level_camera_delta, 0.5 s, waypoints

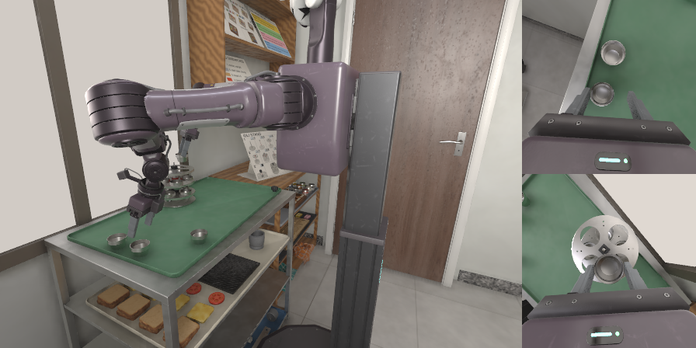R -352 237 1189, -30 94 -16, -45 1 89, 55. L -360 376 735, -35 93 9, 22 -1 98, 68. Base. Camera 464, 0 27 96, 100 -1 0

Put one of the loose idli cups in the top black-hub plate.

R487513520500505501493 L503520483499493498500 B500500500
